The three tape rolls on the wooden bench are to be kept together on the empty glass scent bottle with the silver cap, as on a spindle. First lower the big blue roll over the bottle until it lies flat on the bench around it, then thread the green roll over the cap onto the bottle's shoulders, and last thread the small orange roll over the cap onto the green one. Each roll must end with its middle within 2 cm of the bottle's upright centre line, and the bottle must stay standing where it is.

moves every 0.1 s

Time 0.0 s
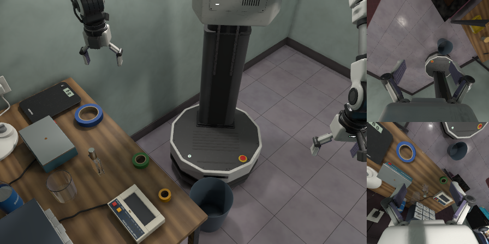C549 R435662459500600500600500494096e404577525 L604673376500600500400500506096e609576443

R501499502 L501499501
R501500502
R500503503502502499500
R498509505505505496500
R497517507509508494500
R495525510513511491500
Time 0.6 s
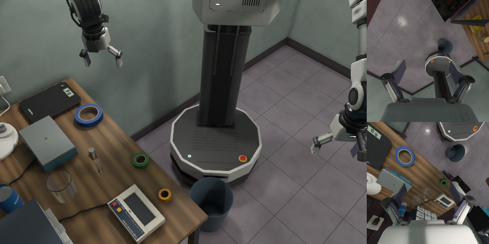C549 R435664460503600504599497490096e404578523 L604673376500600500400500506096e608576443

R493530512515515489500
R492534513517519488500
R491538515518521487500
R489542517519524487500
R486543517518526488500
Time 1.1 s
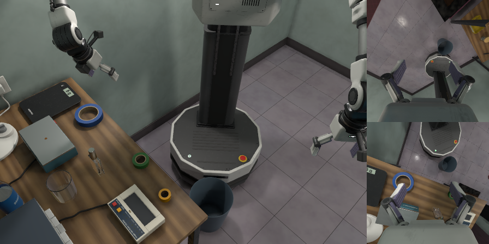C549 R431681465528592527590485459096e403587513 L604673376500600500400500506096e608576443

R482544517517528490500
R478545517515529492500
R475544518513529494500
R472542518511527497500
R469539518509525500500
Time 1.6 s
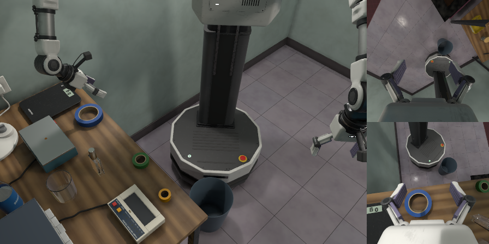C549 R419706474558576528554490416096e401601505 L604673376500600500400500506096e609576443

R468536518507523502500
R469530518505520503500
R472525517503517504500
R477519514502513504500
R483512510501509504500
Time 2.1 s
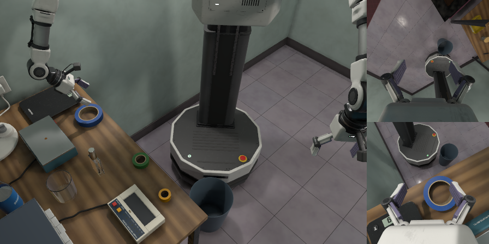C549 R404721482563576515524499403096e401613504 L604673376500600500400500506096e609576443

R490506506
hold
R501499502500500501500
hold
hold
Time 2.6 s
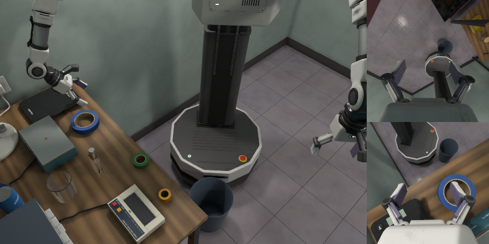C549 R401723483562577513520500402096e400614505 L604673376500600501400500506096e609576443

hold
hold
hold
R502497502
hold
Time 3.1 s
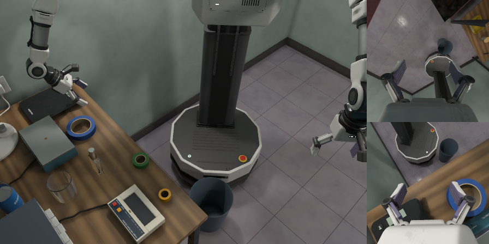C549 R402722483562578513520500402096e400614505 L604673376500600501400500506096e609576443

hold
hold
R501500493500502501460
R500502484500505503460
R499505477500506504460
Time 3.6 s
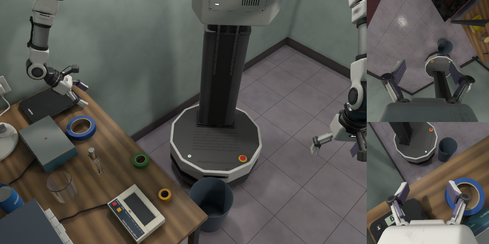C549 R401723480561578511518500402075e401614503 L604673376500600500400500506096e609576443

R498506475500507505464
R498506473499508505500
R499505473499508505500
R499504477499507504500
R500504482499505503500
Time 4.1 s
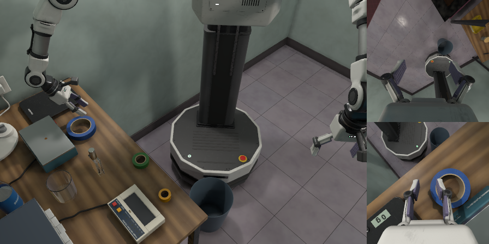C549 R400726468556583504506501400040e405616493 L604673376500600500400500506096e609576443

R500502489499503502500
hold
hold
hold
R501504501
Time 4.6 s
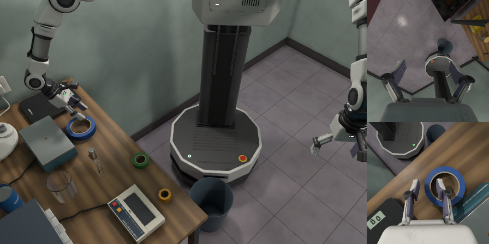C549 R400727464555584502503501400040e406617491 L604673376500600500400500506096e609576443

R501511500
R500515499 L501500501
R500514500
R501513501
R502511502
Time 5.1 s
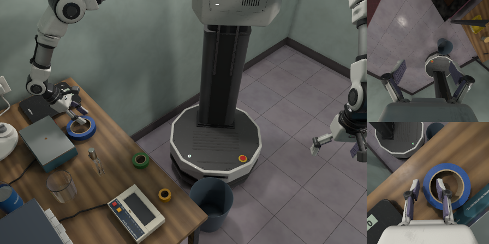C549 R400733464555583502503501400040e409624487 L604673376500600501400500506096e609576443

R502507501
R501502501
hold
hold
R501498501499500501460
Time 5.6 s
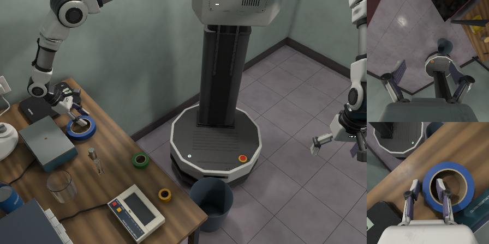C549 R400736464555584502503500400040e410626486 L604673376500600501400500506096e609576443

hold
R501498501500500500500
hold
R502497501
R505488502
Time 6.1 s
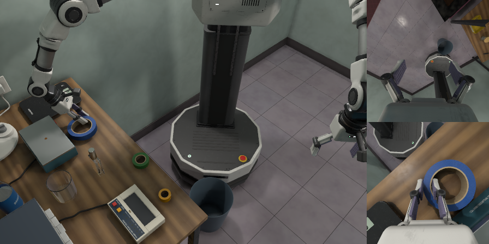C549 R400736464555584502503500400019e410626486 L604673376500600501400500506096e609576443

R510477502500501500500
R516462497500503500500
R518453490500505500500
R518447480500508500500
R517447473500512499500
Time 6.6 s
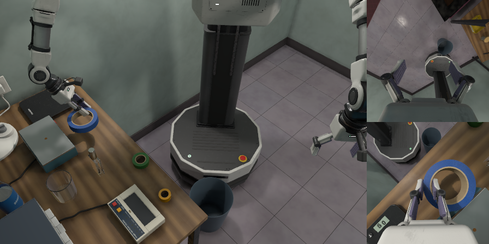C549 R407717459553584497495500400019e404608497 L604673376500600501400500506096e609576443

R518450468500515499500
R520453464500516499500
R522461462499518499500
R525470461499520499500
R528481461499522499500
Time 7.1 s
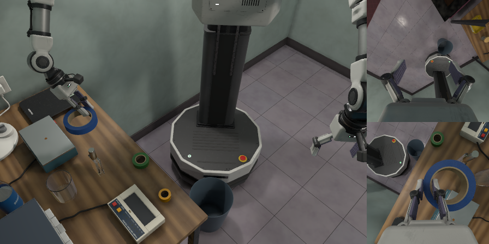C549 R416700442551584484469501405019e403596503 L604673376500600501400500506096e609576443

R528489462499522499500
R529495463499521500500
R529498463499521500500
R529500464499521500500
R526500466499520500500
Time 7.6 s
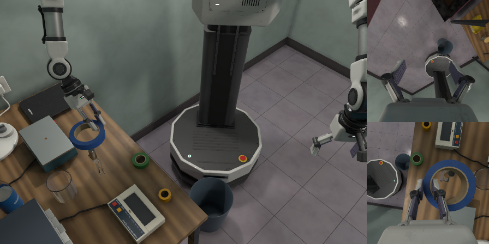C549 R431698421542584466436501424019e412589489 L604673376500600500400500506096e608576443

R521500474499517500500
R515500483499512500500
R508500492
R503499498
R501499501500501500500
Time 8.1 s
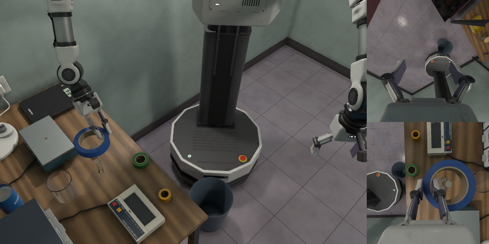C549 R436698414537584460426501433019e419586480 L604673376500600500400500506096e608576443

hold
R501498501
hold
hold
R500505499499500501500
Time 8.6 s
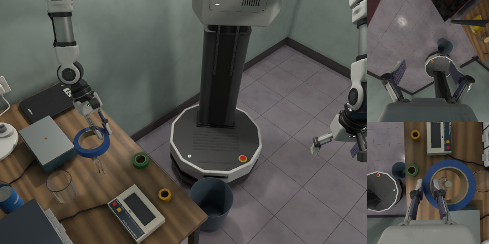C549 R436698414537584460425501434019e419586480 L604673376500600501400500506096e609576443

R499513497
R499522497
R500528499
R501534501
R501539502
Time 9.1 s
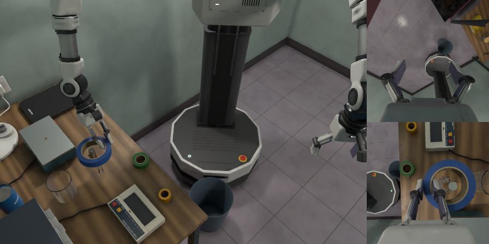C549 R435712413536584460425500433019e423594472 L604673376500600500400500506096e608576443

R501541502
R501541501
R500538501
R500533501
R500526502
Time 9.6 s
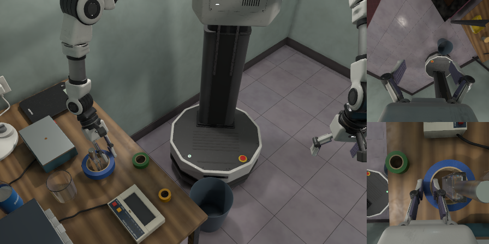C549 R435729413537584460425500433019e429611463 L604673376500600500400500506096e608576443

R501519502
R501512502
R501507501
hold
hold
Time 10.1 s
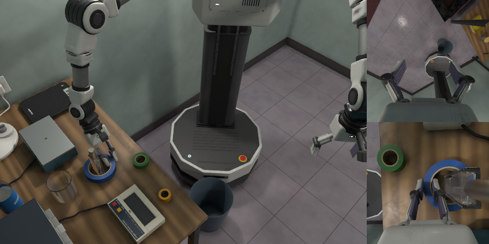C549 R435736413536584459425500434019e431617461 L604673376500600500400500506096e608576443

hold
R501499501500500500514
R501499501500500500510
hold
hold
R501497501
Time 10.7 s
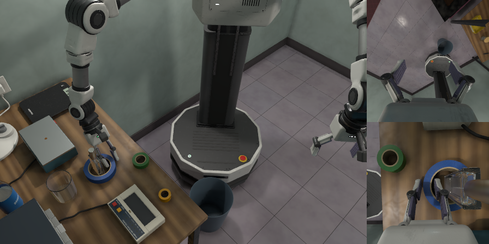C549 R435736413536584459425500434030e431617461 L604673376500600501400500506096e608576443

R501489501
R501480501
R504473501
R509471501
R523477500
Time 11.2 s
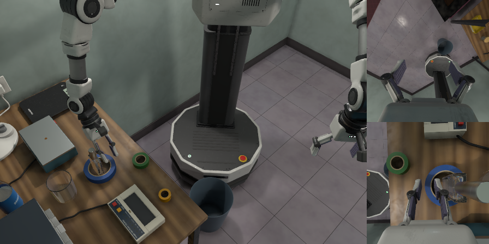C549 R436729413536584459425500434030e429609464 L604673376500600501400500506096e608576443

R534486499
R536494499
R527497499
R516498500
hold
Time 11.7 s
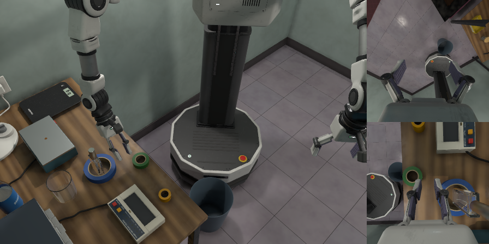C549 R448724412536584459425500434030e435603460 L605674376500600501400500506096e608576443

hold
hold
hold
hold
hold
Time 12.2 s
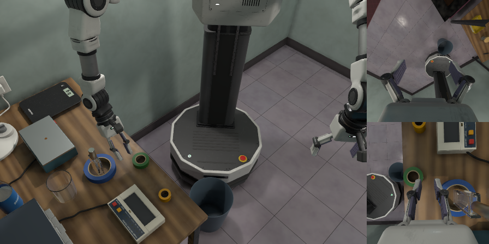C549 R449724412536584459425500434030e435603460 L604673376500600501400500506096e608576443

hold
hold
R509501502499497499540
R518504503497494497540
R528507504495491495540
R532508504495489494528
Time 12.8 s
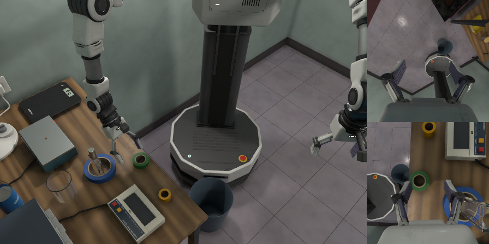C549 R456726413543580459431500427077e437606458 L604673376500600500400500506096e608576443

R529507504495490495500
R521505503496493496500
R512502502
R505500502499498499500
hold
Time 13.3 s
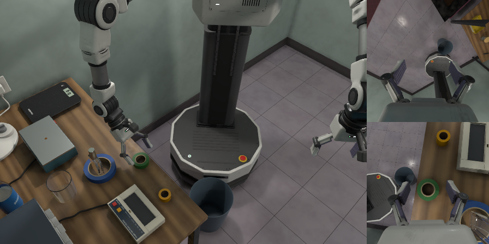C549 R463728413551577460438500422082e441610455 L604673376500600500400500506096e608576443

hold
R501499501
R501502501
R502508502
R502513502
R502515502
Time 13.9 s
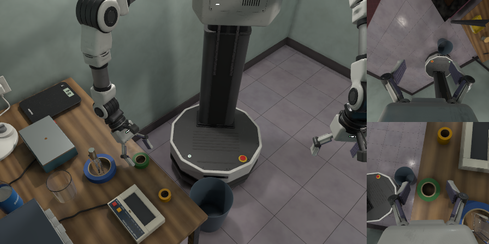C549 R464731413551576460438500421082e442613454 L604673376500600500400500506096e608576443

R501514502
R501513501
R501509501
R501505501
hold
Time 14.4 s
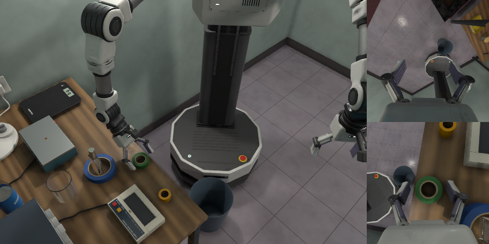C549 R464737414551576460438500421082e444619453 L604673376500600500400500506096e608576443

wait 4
R500498501
hold
hold
hold
R500499501500500500460
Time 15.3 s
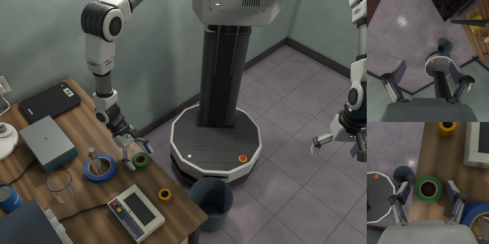C549 R464737414551577460438500421082e444618453 L604673376500600501400500506096e608576443

R500499501500500500460
R501499501500500500460
R501499501500500500460
R502499501500500500490
R501499501500500500490
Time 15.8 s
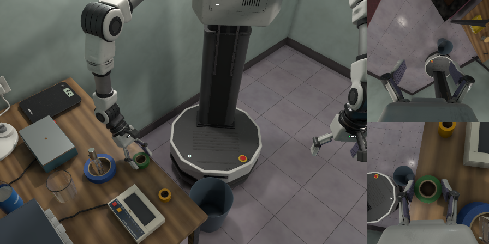C549 R464737414551576460438500422061e444619453 L604673376500600501400500506096e608576443

R501494502500500500490
R500484502
R496472500500501500500
R489461497500502500500
R482455495500503500500
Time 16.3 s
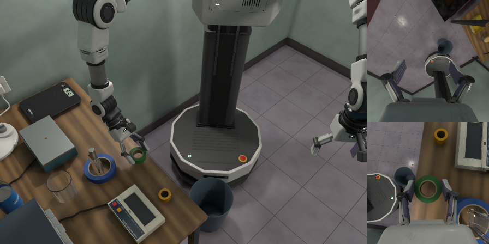C549 R461726413550577459436500423061e440610456 L604673376500600501400500506096e608576443

R476452493500503500500
R472453493500504500500
R470452492500504500500
R468455492500505500500
R464460490500505500500
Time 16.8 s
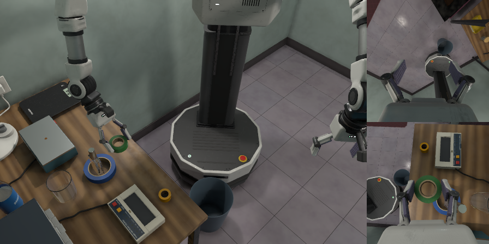C549 R446704409547576455431500428061e427593469 L604673376500600501400500506096e608576443

R459471488500505500500
R455484487500505500500
R459495488500505501500
R468500492500505501500
R481499495
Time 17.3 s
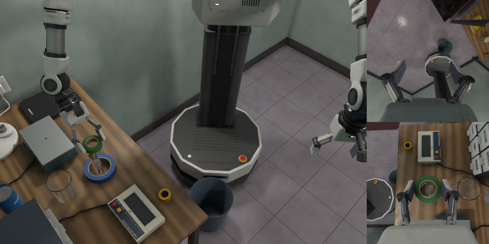C549 R427699403544576452426500433061e421593475 L604673376500600501400500506096e608576443

R492498499
hold
hold
R501499501
R501500501
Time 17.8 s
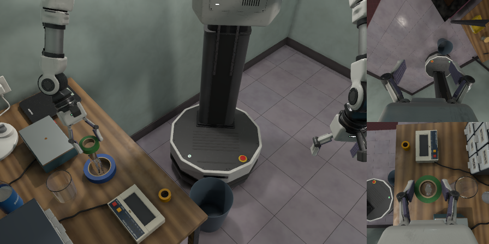C549 R426699403543576452425500434061e421594475 L604673376500600500400500506096e609576443

R500504502
R500509503
R500513503
R501516502
R501518501
